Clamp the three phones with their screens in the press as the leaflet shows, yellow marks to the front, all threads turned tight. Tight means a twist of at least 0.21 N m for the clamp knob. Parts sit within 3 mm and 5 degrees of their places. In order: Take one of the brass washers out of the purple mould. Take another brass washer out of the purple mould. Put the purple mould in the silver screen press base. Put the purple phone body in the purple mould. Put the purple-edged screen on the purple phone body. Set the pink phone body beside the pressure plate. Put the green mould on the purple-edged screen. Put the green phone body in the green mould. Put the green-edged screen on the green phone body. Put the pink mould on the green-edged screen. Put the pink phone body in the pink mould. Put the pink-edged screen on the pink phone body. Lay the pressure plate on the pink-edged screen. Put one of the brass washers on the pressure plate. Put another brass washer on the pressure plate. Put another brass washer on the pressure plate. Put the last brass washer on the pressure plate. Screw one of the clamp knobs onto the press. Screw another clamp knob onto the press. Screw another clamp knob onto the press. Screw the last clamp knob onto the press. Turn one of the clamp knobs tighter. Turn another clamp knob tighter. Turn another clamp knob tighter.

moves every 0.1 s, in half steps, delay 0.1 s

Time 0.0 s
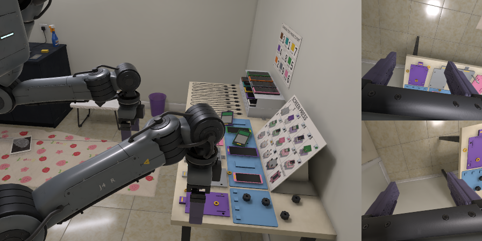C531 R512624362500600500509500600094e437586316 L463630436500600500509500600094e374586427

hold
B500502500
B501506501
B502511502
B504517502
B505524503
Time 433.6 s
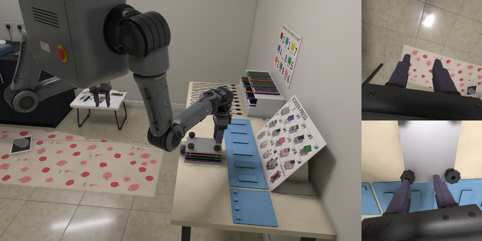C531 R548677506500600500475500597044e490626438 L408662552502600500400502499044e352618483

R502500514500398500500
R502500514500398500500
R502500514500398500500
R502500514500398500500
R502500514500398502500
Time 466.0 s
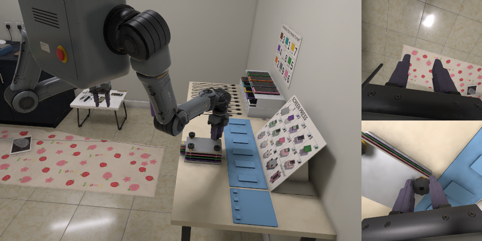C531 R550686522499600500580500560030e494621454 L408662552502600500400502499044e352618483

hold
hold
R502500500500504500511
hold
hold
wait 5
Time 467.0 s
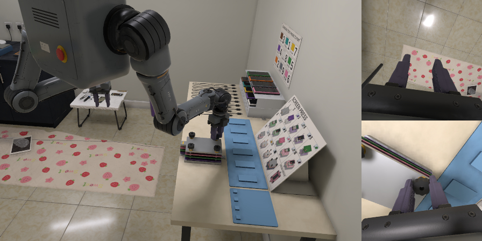C531 R550686522499600500581501558030e494621454 L407662552502600500400502499044e352618483

R500500500
hold
R498496500
R500482500
R500468500
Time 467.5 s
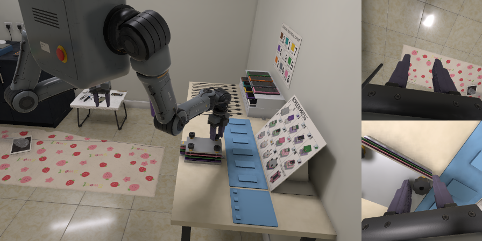C531 R550685522499600500582501557041e495621454 L408662552502600500400502499044e352618483

R500460500
R500462500
R500476500500500500500
hold
hold
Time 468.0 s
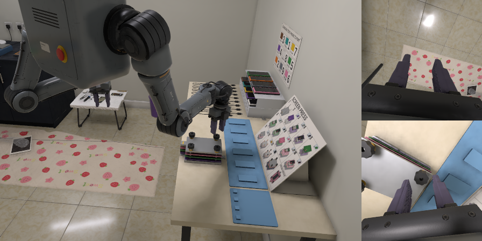C531 R550677522500600500582500557041e497621452 L408662552502600500400502499044e352618483

R498500500500496500503
R494500497500476500500
R489500492500450500500
R482502487500426500500
R478500484500408500500
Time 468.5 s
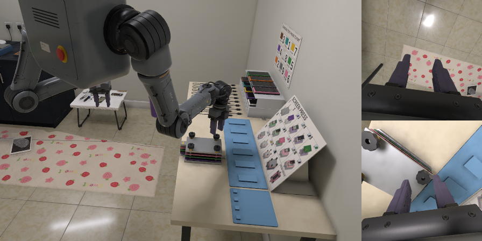C531 R548677521500600500564500577044e495623449 L408662552502600500400502499044e352618483

R476500484500398500500
R476500484500398500500
R476500484500398500500
R476500484500398500500
R476500484500398500500
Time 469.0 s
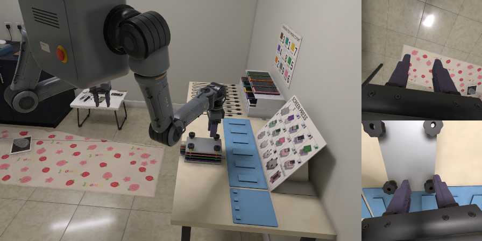C531 R542677517500600500473500596044e489625442 L408662552502600500400502499044e352618483

R476500484500398500500
R476500484500398502500
R476500484500398502500
R476500486500398500500
R476502484500398500500
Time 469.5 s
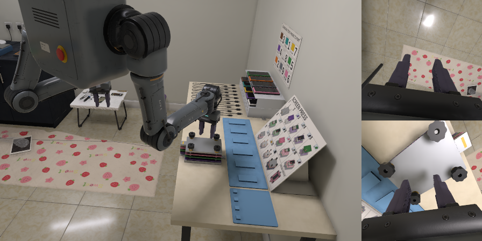C531 R535677512500600500405500531044e482627439 L408662552502600500400502499044e352618483

R476502484500398500500
R476500484500398500500
R476500484500398500500
R476500484500398500500
R476498484500398500500e473496518
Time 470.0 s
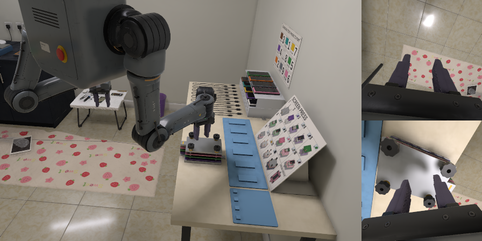C531 R528677508500600501421500438044e475627439 L408662552502600500400502499044e352618483

R476500484498398500500
R476500486498398500500
R476500484500398500500e475500492
R476500484500398500500e478502476
R477502482500402500500e481502477
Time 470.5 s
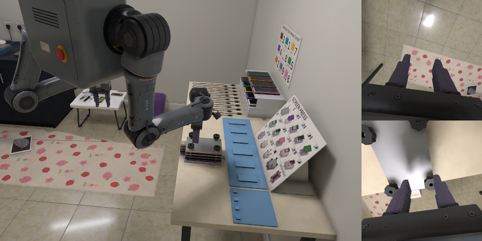C531 R522677504500600501507501400044e468626439 L408662552502600500400502499044e352618483

R482500489500418500500e485500481
R485500492500440500500e487500490
R495500495500468500500e492500497
R498500498
hold
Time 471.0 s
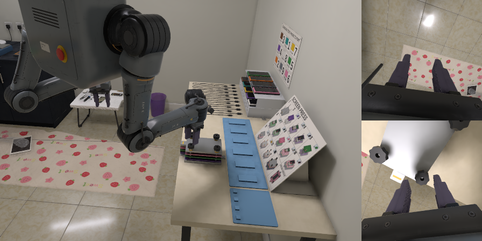C531 R518677501500600501560500420044e466626437 L408662552502600500400502499044e352618483

hold
R500520500498500500500
R500538500
R500540498
R500532498
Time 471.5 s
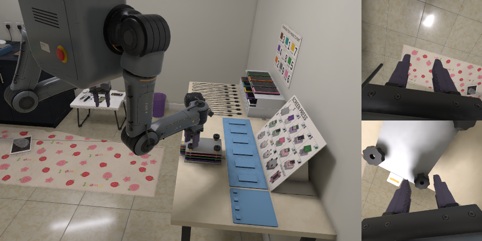C531 R518683501500600499560499420044e471627432 L408662552502600500400502499044e352618483

R498518500
hold
hold
R500500500
R502500500500500500477
hold
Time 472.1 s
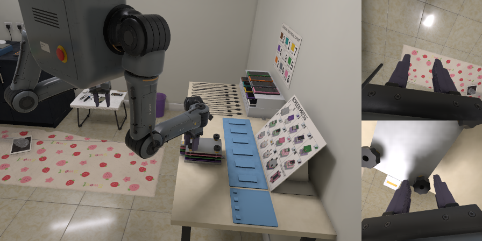C531 R518685501500600500560500420044e473627431 L408662552502600500400502499044e352618483

R500500500
hold
hold
hold
hold
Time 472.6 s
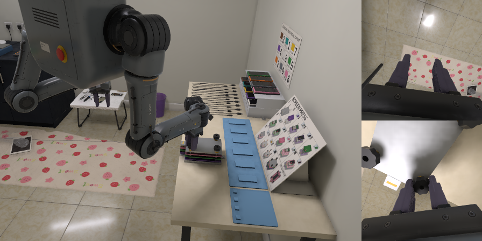C531 R518685501500600500560500420029e473627431 L408662552502600500400502499044e352618483

hold
R500500500500508500500
R500500500500550500504
R500500500500592500500
R500500500500612500500
R500500500500614500500
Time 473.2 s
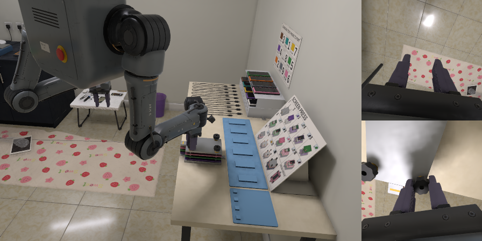C531 R518685501500600500517500401029e473628427 L408662552502600500400502499044e352618483

R500500500500614500500
R500500500500616500500
R500500500500616500500
R500500500500614498500
R500500500500614498500
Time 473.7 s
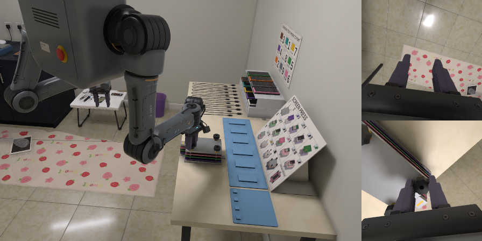C531 R518685501500600500419500441029e474627422 L408662552502600500400502499044e352618483

R500500500500614500500
R500500500500614500500
R500500500500614500500
R500500500500614500500
R500500500500616500500
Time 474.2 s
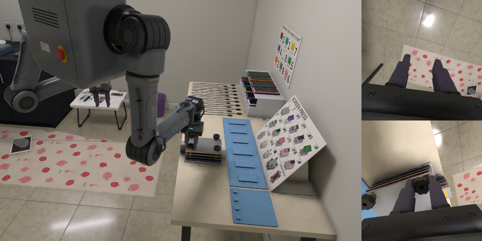C531 R518686501500600500410500544029e476627421 L408662552502600500400502499044e352618483

R500500500498616500500
R500500500498616500500
R500500500500616498500
R500500500500616498500
R500500500500616500500
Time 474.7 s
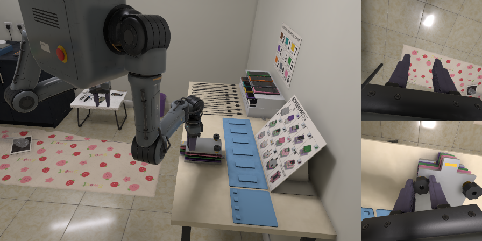C531 R518686501500600500499500600029e480628422 L408662552502600500400502499044e352618483

R500500500500608500500
R500500500500574500500
R500500500500540500500
R500500500500524500500
R500500500500520500500
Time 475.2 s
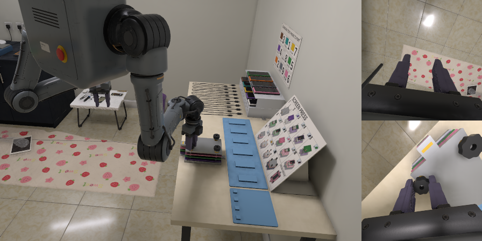C531 R518686501500600500564500577029e483627424 L408662552502600500400502499044e352618483

R500500500500518500500
R500500500500520500500
R500500500500520500500
R500500500500520500500
R500500500500520500500
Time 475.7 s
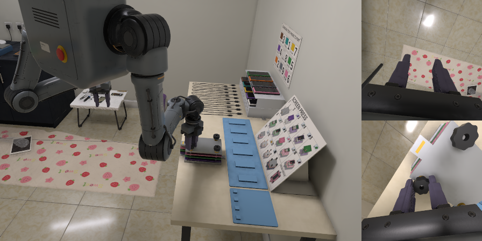C531 R518686501500600500576500565029e484627425 L408662552502600500400502499044e352618483

R500500500500520500500
R500500500500520500500
R500500500500522500500
R500500500500536500500
R500500500500550500500
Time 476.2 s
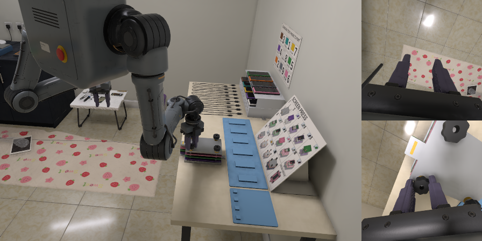C531 R518686501500600500588500548029e485627426 L408662552502600500400502499044e352618483

R500500500500556500500
R500500500500556500500e508500503
R500500500500542500500
R500500500500528500500e500500500
R500500500500522500500
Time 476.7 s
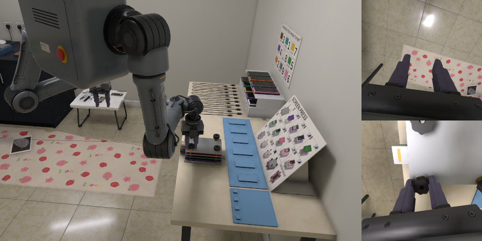C531 R518686501500600500600500506029e486627427 L408662552502600500400502499044e352618483

R500500500500520500500
R500500500500520500500e498500498
R500500500500522500500
R500500500500536500500e500500498
R500500500500548500500e500498500
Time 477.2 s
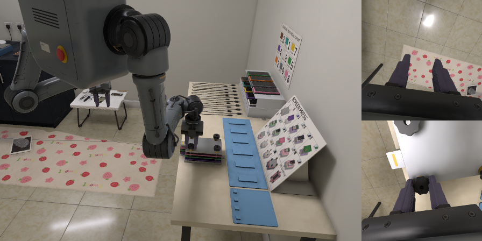C531 R518686501500600500599500486029e486627427 L408662552502600500400502499044e352618483

R500500500500542500500
R500500502500530500490
R500500500500496500500
hold
hold
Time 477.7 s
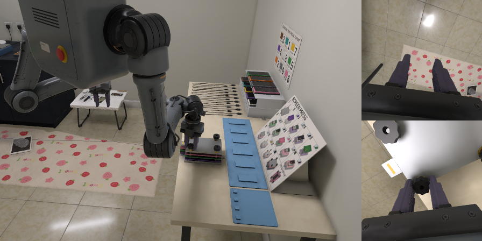C531 R518686501500600500594500467031e486627427 L408662552502600500400502499044e352618483

hold
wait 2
R500500500500506500500
R500500500500514500500
R500500500500520500500e498500498
R500500500500522500500
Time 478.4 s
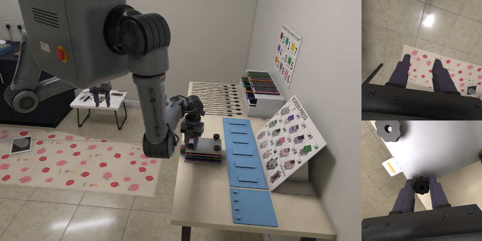C531 R518686501500600500593500464030e486627427 L408662552502600500400502499044e352618483

R500500498500520500500
R500500500500520500500
Re498500498
hold
hold
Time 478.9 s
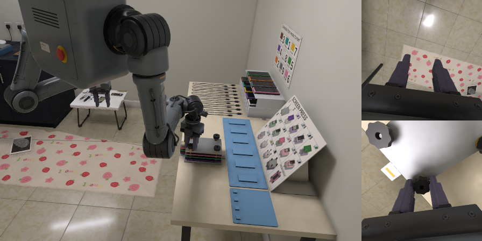C531 R518686501500600500587500450031e486627427 L408662552502600500400502499044e352618483

hold
R500500500500502500511
hold
hold
hold
R500498500
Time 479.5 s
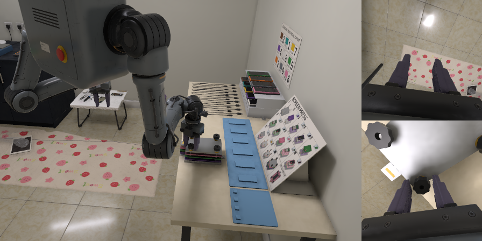C531 R518686501500600500587500450041e486627427 L408662552502600500400502499044e352618483

R500482500
R502462498500498500500
R512454476500470500500
R521454445500432500500
R527462423500408500500
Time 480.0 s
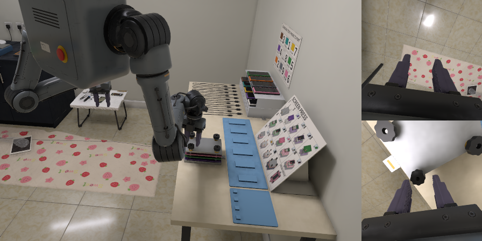C531 R520676495500600500596500473041e495625417 L408662552502600500400502499044e352618483

R532472418500396500500
R534478416500392502500
R534480416500392500500
R530484428500408500500
R521488447498430500500
